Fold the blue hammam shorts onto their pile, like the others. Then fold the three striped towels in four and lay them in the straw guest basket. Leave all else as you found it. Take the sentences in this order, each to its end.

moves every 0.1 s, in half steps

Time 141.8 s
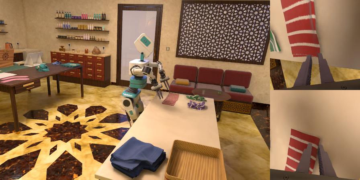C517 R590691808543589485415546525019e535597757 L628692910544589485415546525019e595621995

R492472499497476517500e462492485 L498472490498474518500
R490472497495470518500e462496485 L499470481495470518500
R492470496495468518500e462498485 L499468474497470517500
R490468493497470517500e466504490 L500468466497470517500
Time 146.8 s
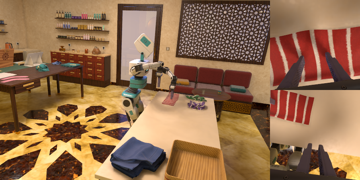C517 R576652796500600500471500404019e515591753 L630704851500600500466500406061e614628924

L500516500
L500514500
L500508500
hold
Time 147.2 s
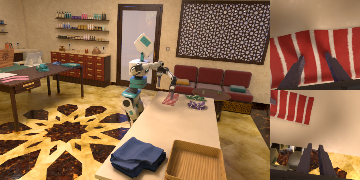C517 R576652796500600500471500404019e515591753 L630706851500600500466500406061e613630924

hold
L500506500500502500497
hold
hold
L501506502500500500497
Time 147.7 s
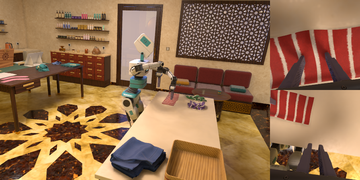C517 R576652796500600500471500404019e515591753 L630706851500600500465500406058e613630924

hold
L500506503500498500497
hold
L500506500501500502497
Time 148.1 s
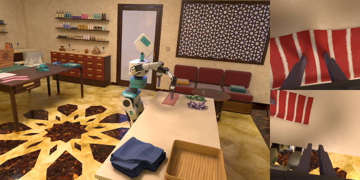C517 R576652796500600500471500404019e515591753 L630706851501600500466500406052e614630924

hold
L500506500500500500497
hold
L500506503500500500497
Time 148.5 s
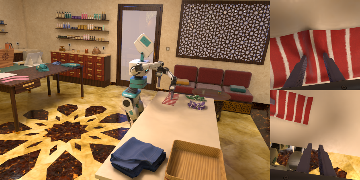C517 R576652796500600500471500404019e515591753 L630706851500600500466500406047e613630924

hold
L498506501500500500497
hold
L500506500501500502497
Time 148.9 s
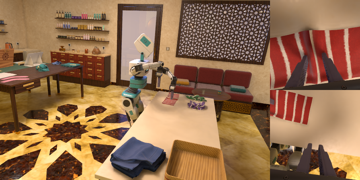C517 R576652796500600500471500404019e515591753 L630706851501600500466500406041e613630924

hold
L500506503500500500497
hold
L500506503500500500497
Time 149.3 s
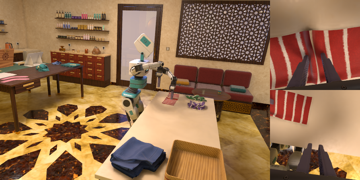C517 R576652796500600500471500404019e515591753 L630706851500600500465500406036e613630924

hold
L500506500501500502497
hold
L500506500500498500497
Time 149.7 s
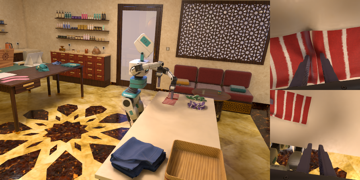C517 R576652796500600500471500404019e515591753 L630706851500600500465500406030e613630924

hold
L500506503500500500497
hold
L500506500500500500497
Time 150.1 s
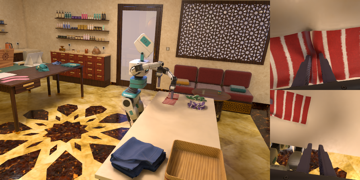C517 R576652796500600500471500404019e515591753 L630706851500600500466500406025e613630924

hold
L498506501500500500497
hold
L501506502501500502497
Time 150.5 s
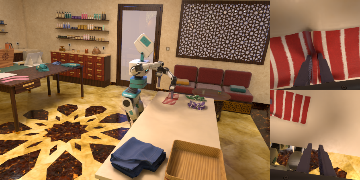C517 R576652796500600500471500404019e515591753 L630706851500600500466500406020e613630924

hold
L500506500500500500497
hold
L498506501500500500497
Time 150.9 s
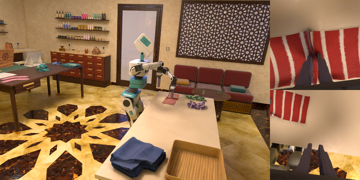C517 R576652796500600500471500404019e515591753 L630706851500600500466500406015e613630924

hold
hold
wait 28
L500506500500500500495
hold
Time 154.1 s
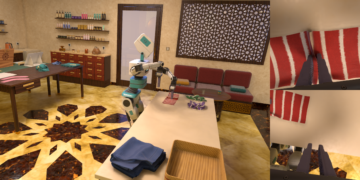C517 R576652796500600500471500404019e515591753 L630706851500600500466500406013e613630924

hold
hold
hold
L499500498501500502496
L499488498
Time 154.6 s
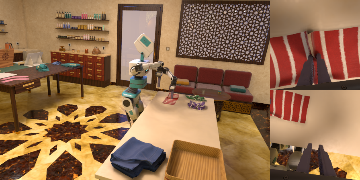C517 R576652796500600500471500404019e515591753 L630706851500600500465500406010e613630924

L500468500
L500450500499500498497
L500436500500500500497
L500428500500500500497e505462504
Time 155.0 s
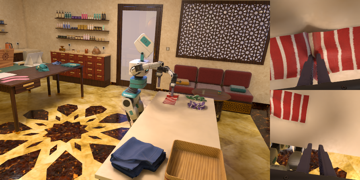C517 R576652796500600500471500404019e515591753 L630696851500600500465500406010e614625925

L500426500500500500497e505454504
L498426501500500500497e504456502
Re501494502 L500426500501500502497e500464497
L500424500
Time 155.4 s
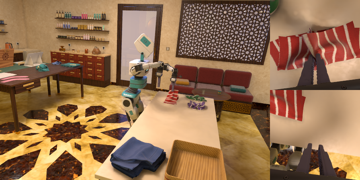C517 R576652796500600500471500404019e515591753 L630678851500600500465500406008e615616925

L500426500
L500428500500500500497
L500428500
L500426500
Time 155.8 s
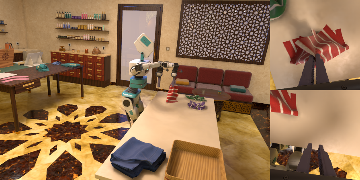C517 R576652796500600500471500404019e515590753 L630664852500600500465500406006e615609924

L500424500
L500428500500500500497
L500434500500500500504e490456490
L500444500500500500504e490456490
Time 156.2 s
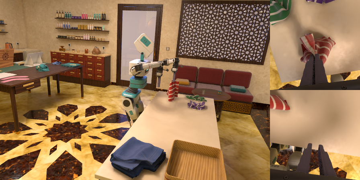C517 R576652796500600500471500404019e515591753 L630646852500600500465500406003e613600922

L500460500e491460494
L500478500e494476499
L500490500e498488497
hold
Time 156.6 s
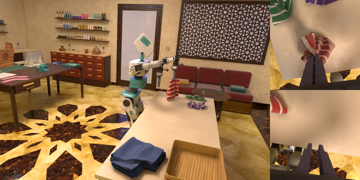C517 R576652796500600500471500404019e515590753 L630642852500600500465500406003e612594922

hold
hold
hold
hold
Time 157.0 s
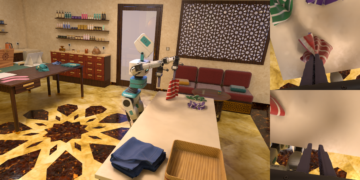C517 R576652796500600500471500404019e515591753 L630642851500600500465500406003e612594922

hold
hold
hold
hold
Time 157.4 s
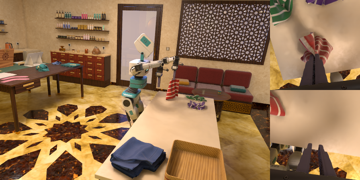C517 R576652796500600500471500404019e515591753 L630642851500600500465500406003e612594922

hold
hold
hold
hold
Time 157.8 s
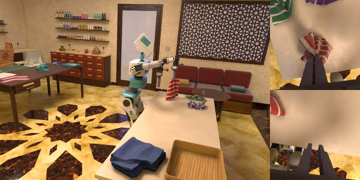C517 R576652796500600500471500404019e515591753 L630642851500600500465500406003e612594922

hold
L500492507
L502482516500498497500
L501466533499498496500e498468536
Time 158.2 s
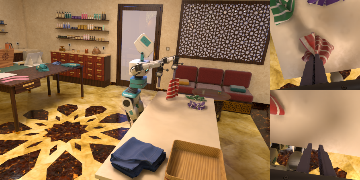C517 R576652796500600500471500404019e515591753 L630640853501600500466500406003e612593923

L503454549499500496500e495456552
L503444564497500495500e490448566
L505444573498498494500e488456572
L504452578498498494500e490470576
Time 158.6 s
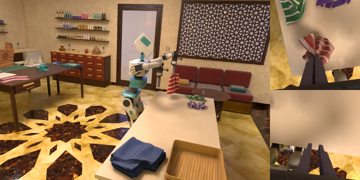C517 R576652796500600500471500404019e515591753 L631628868506600498467500406003e610583937

L505464580498500494500e485470579
L506476581499500496500e482478579
L506482584500498497500e483494576
L507486586500500497500
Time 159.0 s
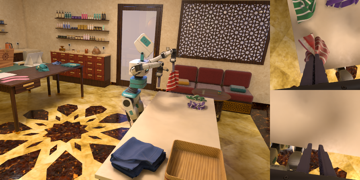C517 R576652796500600500471500404019e515591753 L632623886510599496467500406003e607580955

L508486587499500496500
L507488590499500496500e477508578
L509490592499500496500e467500577
L507492593e463502575
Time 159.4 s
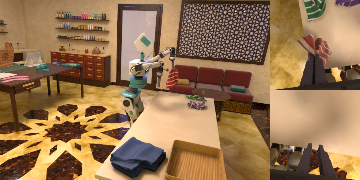C517 R576652796500600500471500404019e515590753 L634620906514599495467500406003e602581973

L507494593500500497500e464514570
L508496587499500496500
L507498576
L505498553
